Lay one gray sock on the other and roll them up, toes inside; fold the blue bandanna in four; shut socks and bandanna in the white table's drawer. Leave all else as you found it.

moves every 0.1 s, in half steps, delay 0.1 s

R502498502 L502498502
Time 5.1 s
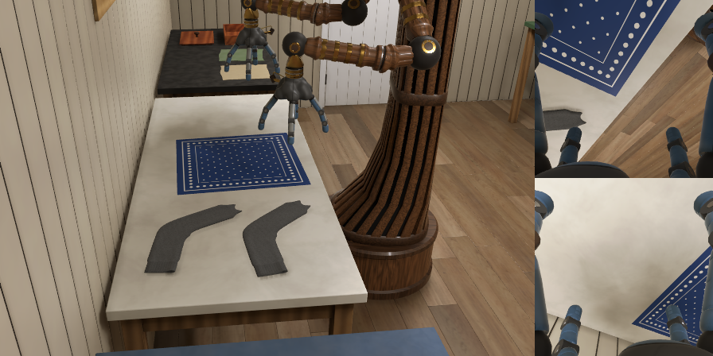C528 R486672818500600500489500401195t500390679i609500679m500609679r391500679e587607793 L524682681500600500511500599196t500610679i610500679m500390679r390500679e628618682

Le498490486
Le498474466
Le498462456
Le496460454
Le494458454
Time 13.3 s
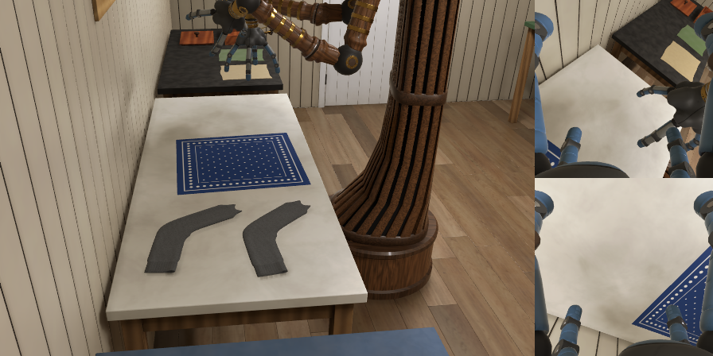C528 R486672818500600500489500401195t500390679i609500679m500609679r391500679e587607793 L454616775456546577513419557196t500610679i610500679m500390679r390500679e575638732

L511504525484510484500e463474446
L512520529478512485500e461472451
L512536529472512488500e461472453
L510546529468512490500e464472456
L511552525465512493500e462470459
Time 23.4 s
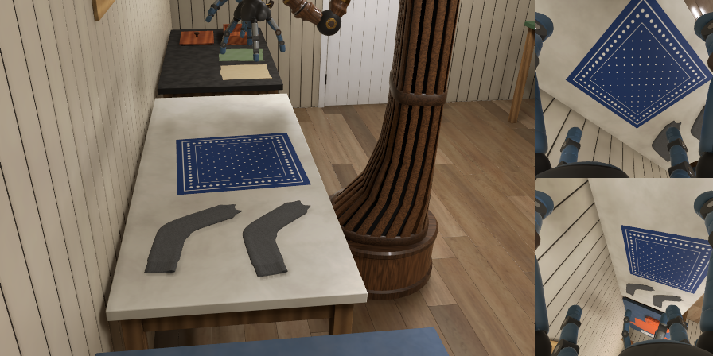C528 R460625820463582457576500435195t500390679i609500679m500609679r391500679e570631853 L489631745500600500599500513196t500610679i610500679m500390679r390500679e542542658

R495520430473506477500e477492525
R502526435474508473500e479492527
R504530441476510471500e480490529
R509532446480510468500e478490529
R512536450481510466500e478490529
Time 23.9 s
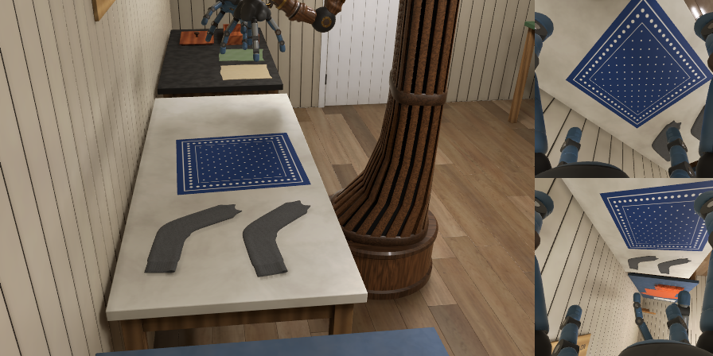C528 R460632800479577440568467434195t500390679i609500679m500609679r391500679e565629860 L489631745500600500599500513196t500610679i610500679m500390679r390500679e542542658

R512536454485512466500e477488527
R513536458492512469500e475486525
R513536458498510472500e473484522
R513536460503510477500e468480518
R513538460510508483500e468478514
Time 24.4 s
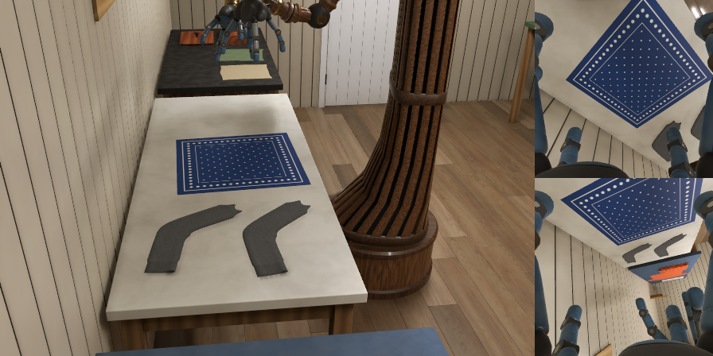C528 R464643786496575434546443432195t500390679i609500679m500609679r391500679e559626867 L489631745500600500599500513196t500610679i610500679m500390679r390500679e542542658

R509538464517506488500e461474511
R508538469519506491500e461472507
R508536473522506495500e461470507
R509536479522504497500e461468507
R508534487522506499500e461468507
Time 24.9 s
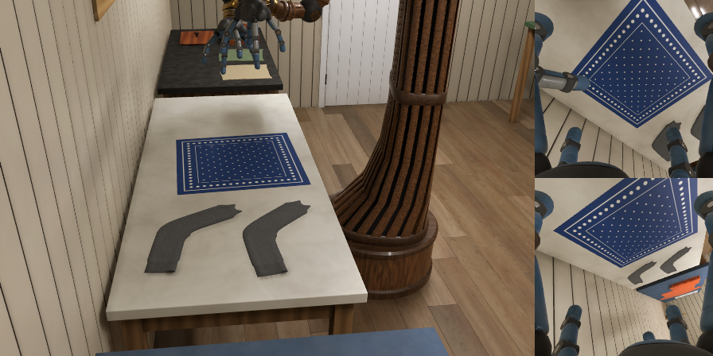C528 R466655776501585447535450421195t500390679i609500679m500609679r391500679e550620870 L489631745500600500599500513196t500610679i610500679m500390679r390500679e542542658

R507528493520506499500e461466509
R504516499520508499500e457460514
R501498508516508500500e452454518
R496480517512508498500e451450525
R493462527510506499500e452446531
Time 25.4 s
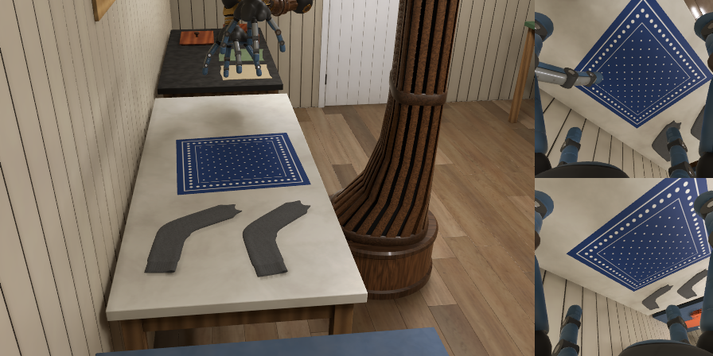C528 R467661775499593464528466410195t500390679i609500679m500609679r391500679e540610875 L489631745500600500599500513196t500610679i610500679m500390679r390500679e542542658

R492448533508504497500e454442532
R491440538506502497500e458440534
R493434541504502497500e461442537
R496434545503502496500e465442539
R500436546503500496500e469440538
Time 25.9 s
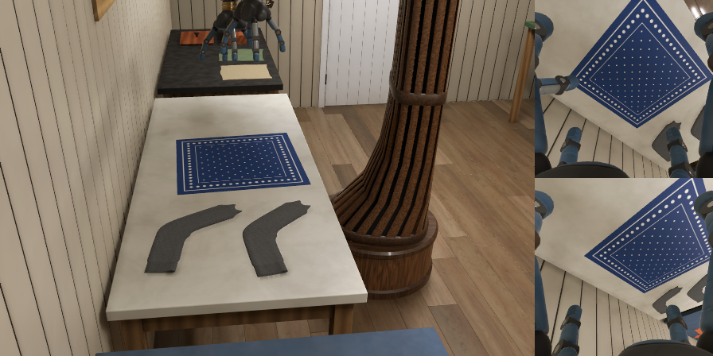C528 R464648784498596471523473407195t500390679i609500679m500609679r391500679e529596886 L489631745500600500599500513196t500610679i610500679m500390679r390500679e542542658

R502438548505500495500e473440538
R507440550505500495500e475442538
R511444549505498495500e479442537
R514448549505498495500e483444537
R518452548507500495500e486446534
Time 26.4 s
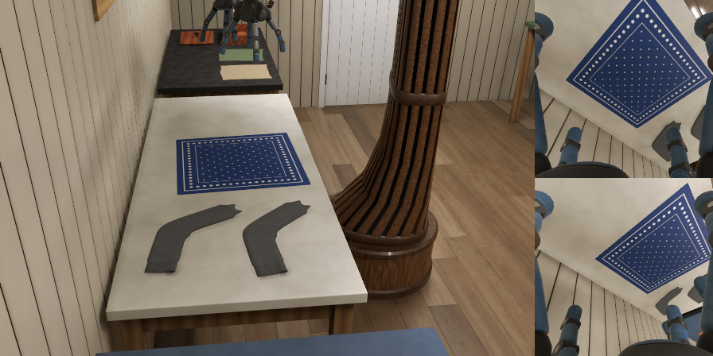C528 R465632797501597476522477405195t500390679i609500679m500609679r391500679e523580899 L489631745500600500599500513196t500610679i610500679m500390679r390500679e542542658

R522460545507500495500e488448532
R526466541508500497500e490448532
R529472538510500497500e494454529
R535478536510500497500e495454527
R539488533510500499500e498454529
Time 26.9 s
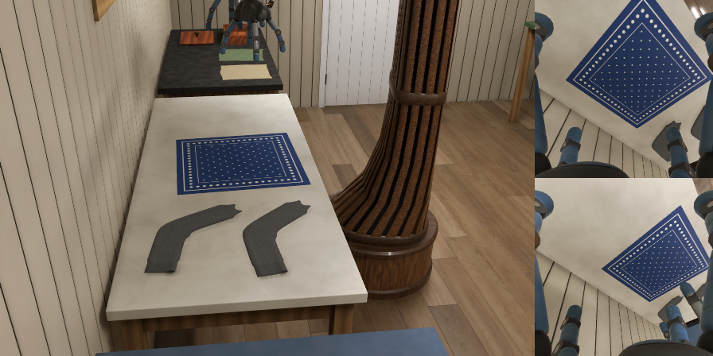C528 R471622810503599484520484403195t500390679i609500679m500609679r391500679e521567910 L489631745500600500599500513196t500610679i610500679m500390679r390500679e542542657

R542496531508500501500e500458528
R546502526508500501500e501464526
R547508522508500501500e500468518
R547512518508500501500e500472514
R545514516506500501500e502478514
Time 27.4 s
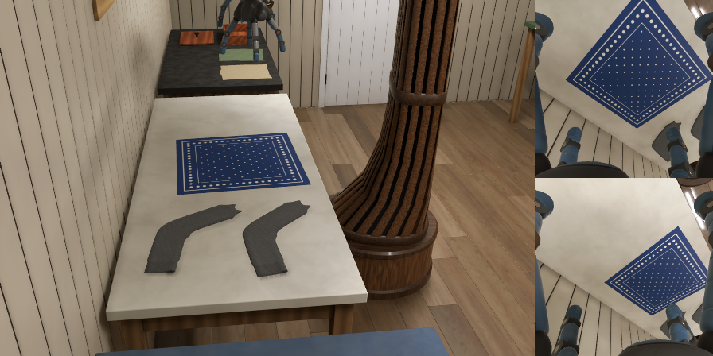C528 R482623818502600493520493402195t500390679i609500679m500609679r391500679e521555919 L489631745500600500599500513196t500610679i610500679m500390679r390500679e542542657

R542514515504500501500e504482516
R542514515504498499500e501484508
R540516515504498499500e501486508
R538514513e501484506
R536512511502500500500e503490510
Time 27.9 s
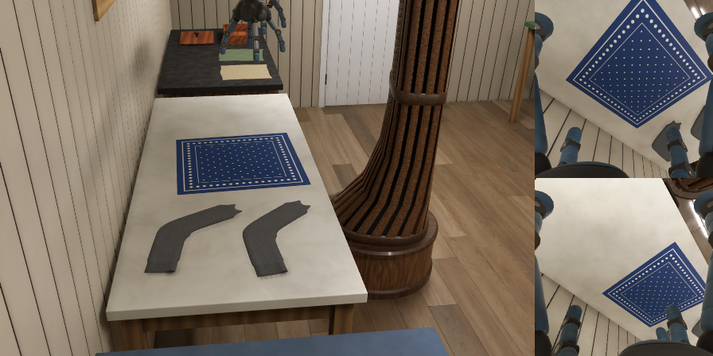C528 R493627822500600498520498402195t500390679i609500679m500609679r391500679e522550923 L489631745500600500599500513196t500610679i610500679m500390679r390500679e542543657

R532510512e503492506
R528510510502500500500e500492502
R525508509e500494502
R521506507e500494500
R517504508
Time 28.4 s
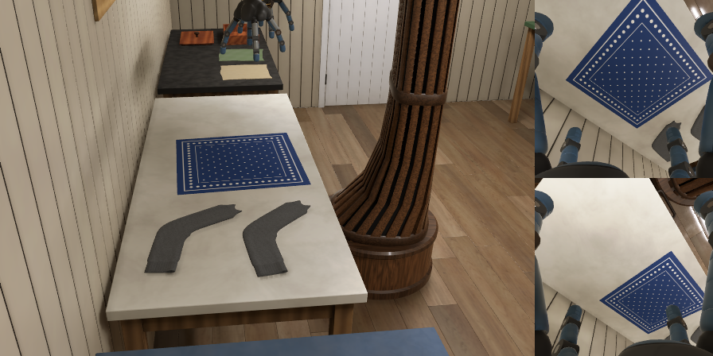C528 R501631824500600500520500402195t500390679i609500679m500609679r391500679e523547925 L489631745500600500599500513196t500610679i610500679m500390679r390500679e542542657

R513504506
R509502505
hold
hold
hold
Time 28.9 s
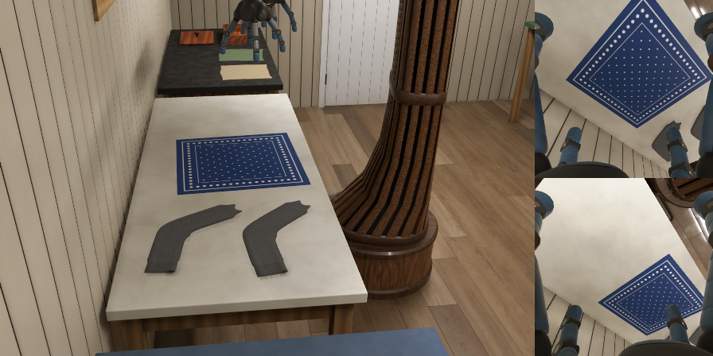C528 R504632825500600500520500402195t500390679i609500679m500609679r391500679e524546927 L489631745500600500599500513196t500610679i610500679m500390679r390500679e542542657

hold
R504498501
R506498503
hold
hold
R502498502
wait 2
Li506500498r494500498
Li516500493r484500493
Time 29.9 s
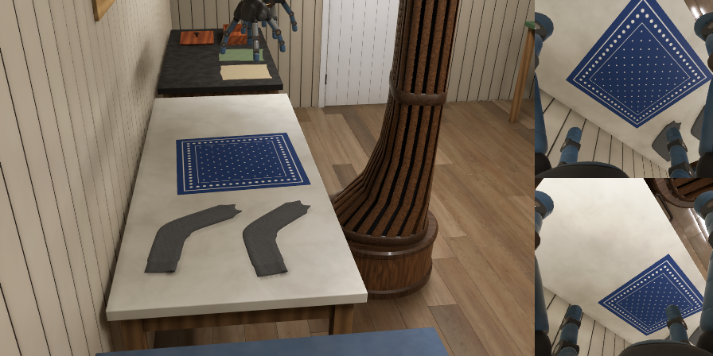C528 R504631825500600500520500402195t500390679i609500679m500609679r391500679e524546927 L489631745500600500599500513196t500610679i610500679m500390679r390500679e542542657

Li525500487r475500487
Li527500483r473500483
Li519500487r481500487
Li511500491r489500491
Lr495500496
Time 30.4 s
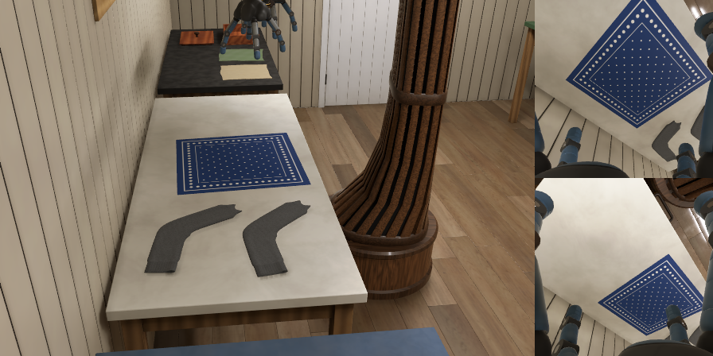C528 R504631825500600500520500402195t500390679i609500679m500609679r391500679e524546927 L489631745500600500599500513196t500610679i641500662m500390679r359500662e542542657

hold
Li503500497r497500497
Ri506500498r494500498 Li503500497r498500498
Ri516500493r484500493 Li503500497r498500498
Ri523500488r477500488 Lr497500497
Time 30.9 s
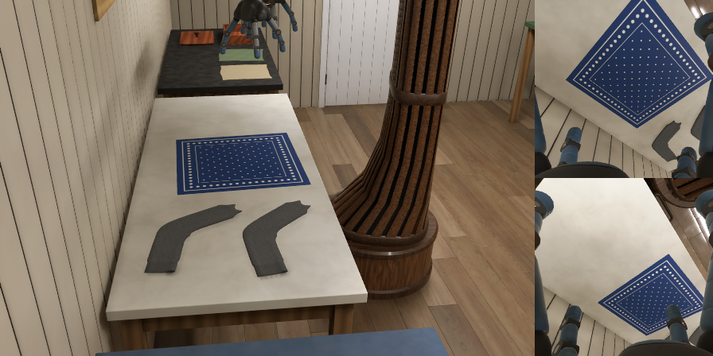C528 R504631825500600500520500402195t500390679i613500678m500609679r387500678e524546927 L489631745500600500599500513196t500610679i641500662m500390679r356500660e542542657

Ri528500483r472500483 Li503500497
Ri519500487r481500487 Li506500495
Ri512500490r488500490
Li505500496
Ri505500496r497500497 Li503500497
